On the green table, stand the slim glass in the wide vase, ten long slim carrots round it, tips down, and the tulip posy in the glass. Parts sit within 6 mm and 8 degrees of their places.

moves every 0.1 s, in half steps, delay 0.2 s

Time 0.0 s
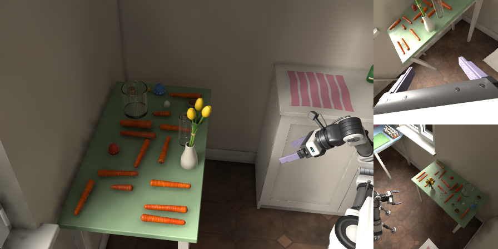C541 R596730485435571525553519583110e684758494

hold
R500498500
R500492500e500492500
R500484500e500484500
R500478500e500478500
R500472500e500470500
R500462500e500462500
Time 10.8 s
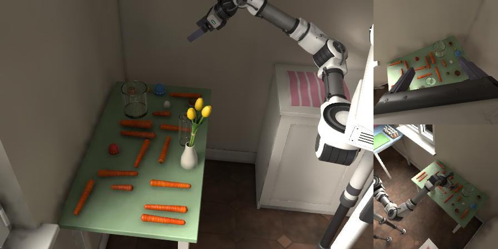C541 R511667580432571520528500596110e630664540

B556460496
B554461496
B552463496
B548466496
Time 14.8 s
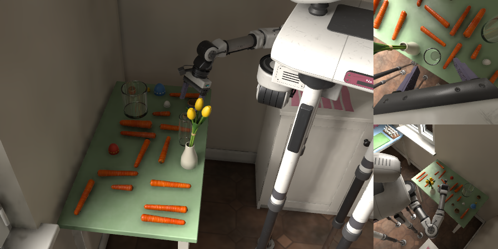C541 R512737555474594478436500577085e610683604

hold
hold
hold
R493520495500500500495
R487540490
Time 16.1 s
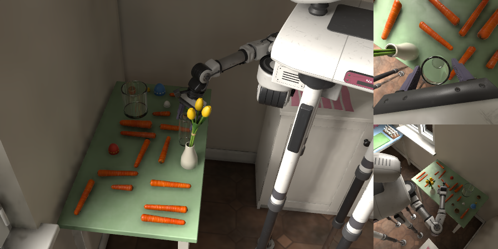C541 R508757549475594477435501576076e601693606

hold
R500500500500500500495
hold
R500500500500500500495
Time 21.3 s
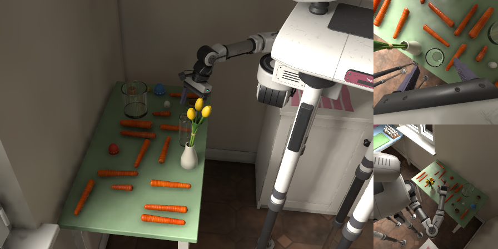C541 R512740553474594476435501576085e609687605

R484554487
R483558486
R486552486500500500496
R489542491
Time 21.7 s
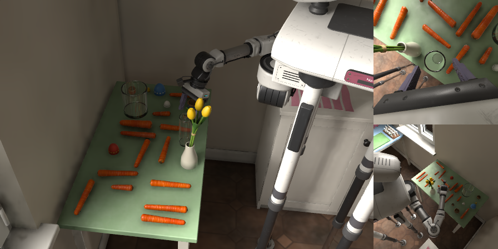C541 R510747551474594476435502576080e606691605

R495524494
hold
hold
R500498500501500502495
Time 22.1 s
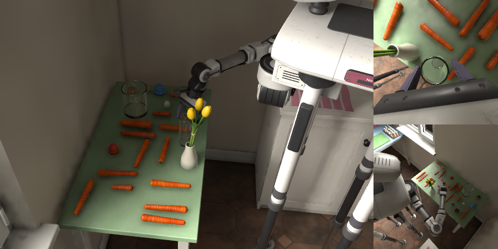C541 R507756549474594476435502576076e601695606

hold
R500500500500500500495
hold
R500500500500500500495
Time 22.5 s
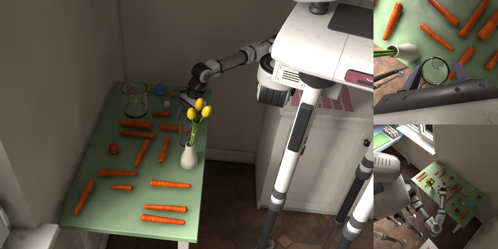C541 R507756549474593476435501576071e602695606

hold
R500500500500500500495
hold
R500500500500500500495
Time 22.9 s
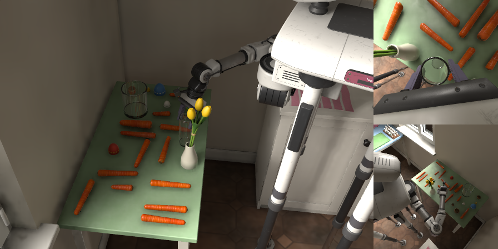C541 R507756549474593476435501576061e602695606

hold
hold
hold
R498480501
R497454503
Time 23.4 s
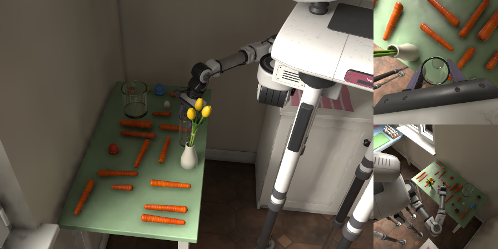C541 R507756549474593476435501576056e602695606

R495428504e497468503
R489408509500504500500e495460504
R476400521500516497500
R462402532502530496500
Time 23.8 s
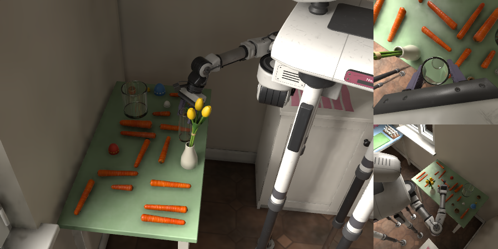C541 R507748549474594476435501576056e601691606

R447414545503540495500
R436428557503548495500
R426446568503554495500
R420460573505558496500
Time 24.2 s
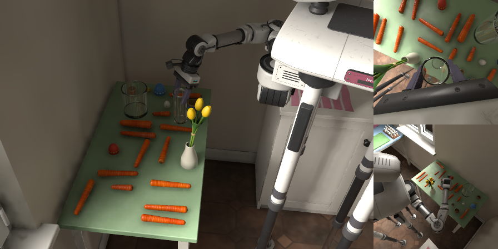C541 R500728556474595483451502587056e595678607

R417472576504560499500
R417478578504562502500
R416480580504560505500
R416480580505558506500
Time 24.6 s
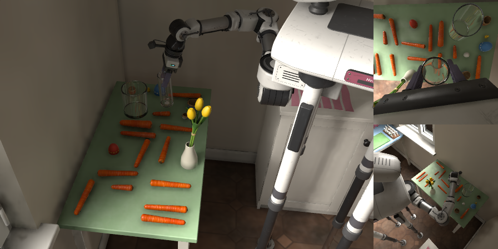C541 R483719571473596496491501600056e582666606

R417480578505554506500
R417482576504548507500
R422490572504538507500
R431498564502528506500
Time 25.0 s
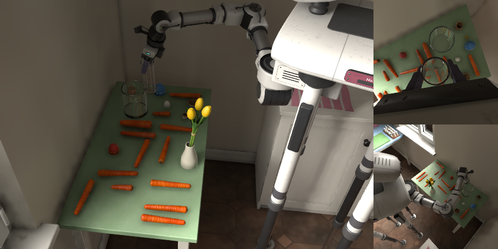C541 R464715588472595511534499594056e568661604

R449508548501516504500
R471516530
R488514513
hold
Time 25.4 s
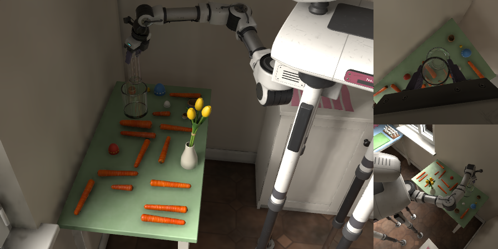C541 R449714601472594518554500584056e555661601

R500500500
hold
R500502500
R502516499
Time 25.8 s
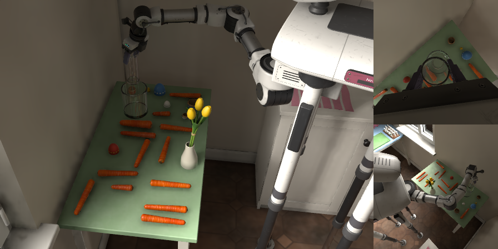C541 R448716603471594518554500584056e554663601

R503532497
R503554497
R502570496
R500582497
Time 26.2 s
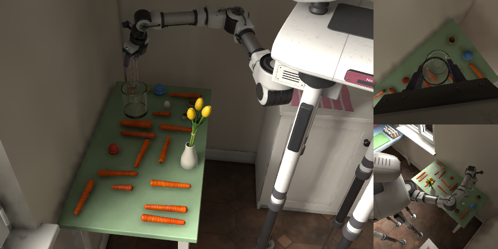C541 R448721603471594518554500584056e554664601

R500584500501500502500
R502580499
R502570499
R502554499
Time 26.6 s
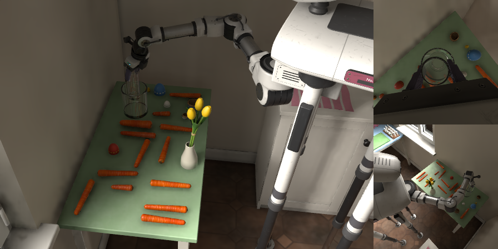C541 R448739602471594518554500584056e554672603

R500534500
R502516499
hold
hold
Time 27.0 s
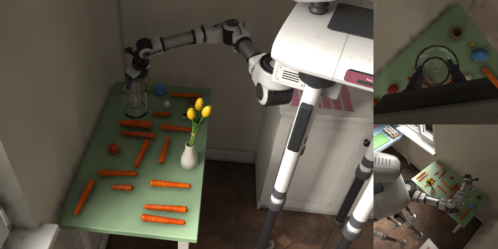C541 R448749602471594518554500584056e553678603

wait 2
R500504500502498499500
R500512500
R500514500500500500500
R502514499
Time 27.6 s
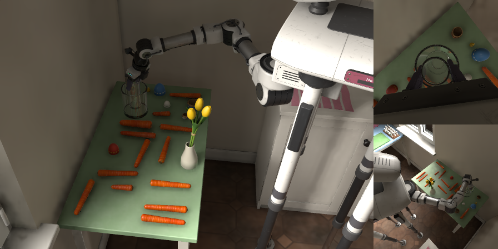C541 R448750602471594519553500585056e553678603

R502512499
R500510500500500500516
hold
hold
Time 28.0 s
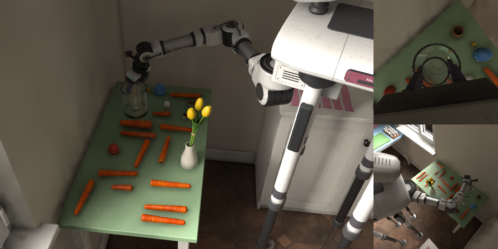C541 R448753601471594519553500585056e553680603

hold
hold
hold
hold
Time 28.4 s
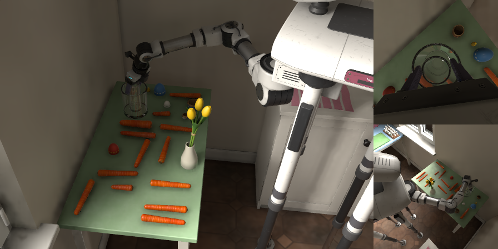C541 R448754602471594518553500584072e552680603

hold
R501500502
R503500503500500500495
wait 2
R500500500500500500495
hold
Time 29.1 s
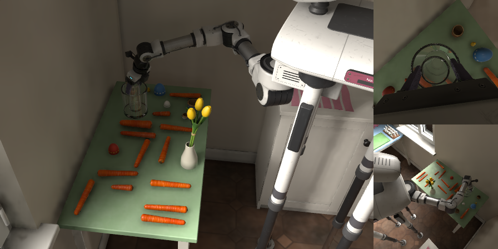C541 R448754602471594519554500584067e553680603

R500500500500500500495
hold
R500500500500500500495
hold
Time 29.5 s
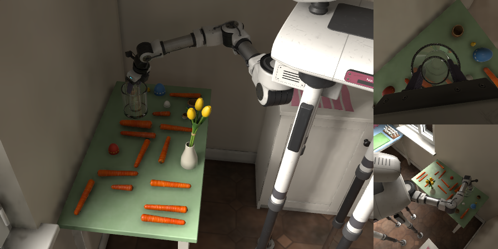C541 R448754602471594519553500584057e553680603

R500500500500500500495
hold
R501498502
R500494500
R500492500
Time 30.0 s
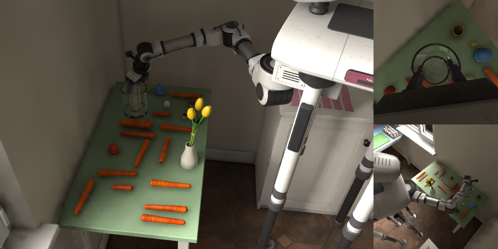C541 R448753602471594518553500585056e553680603

R500494497
R500498497
R500502497
R500504497
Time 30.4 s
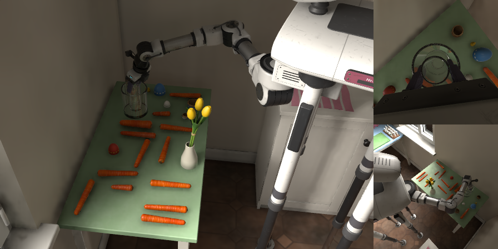C541 R448753602471594518553500584056e553680603

hold
R500500500
R500502500500500500516
hold
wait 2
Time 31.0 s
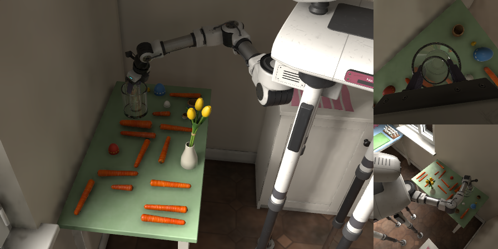C541 R448753601471594518553500585056e553680603

hold
hold
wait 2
R500480500
R500458500
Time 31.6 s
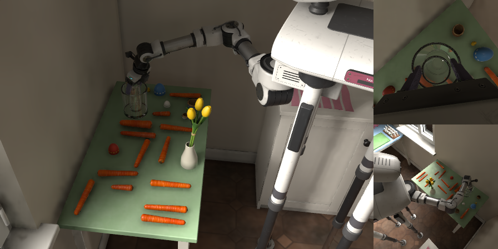C541 R448754601471594518553500585072e553680603

R500434500
R505420493500500500464
R521422466
R541436437e531462502
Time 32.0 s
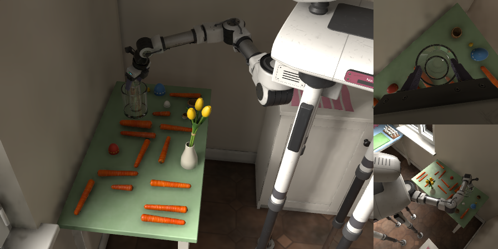C541 R448746601471594519553500585072e554676603

R553458418500498500500
R558480408499494498500
R562496403497488497500
R562510403497484497500
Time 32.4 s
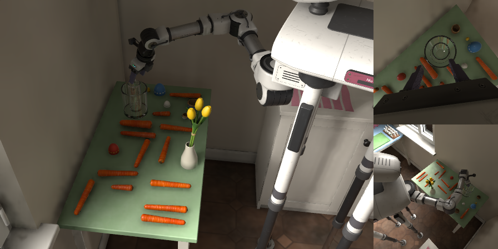C541 R456732590470594519553500585056e560668604

R559528405499478498500
R554550412499474498500
R544576428497472497500
R533594446497472500500
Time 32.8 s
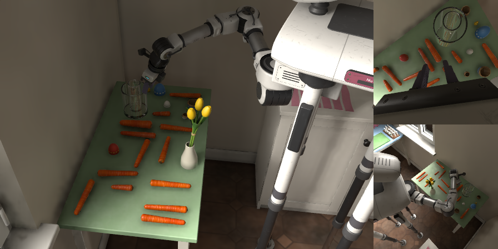C541 R469733570469594515543500590036e565665604

R520606465497472500500
R512608480499474498500
R505600490500480500500
R502588496500486500500
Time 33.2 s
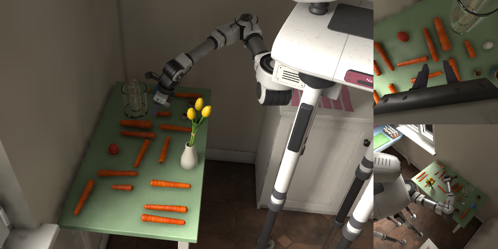C541 R477752557467594507523501597036e566675606

R500566500500492500500
R500544500
R500522500
hold
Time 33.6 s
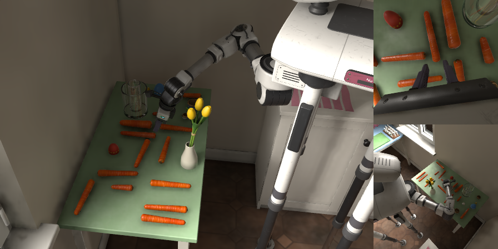C541 R477770556466594503512501599036e564686607

hold
hold
R496512501
R490528503498500501500
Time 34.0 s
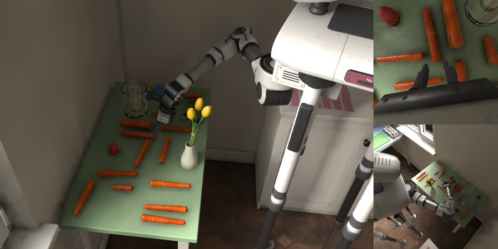C541 R477773556466594503512501599036e564688607

R488538502
R491540502
R494536502
R497528500
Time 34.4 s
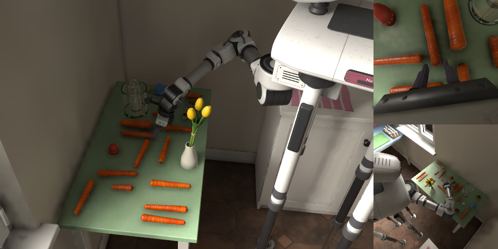C541 R475779556466594502512502599036e563692606

R499514498
hold
hold
R501500502500500500497
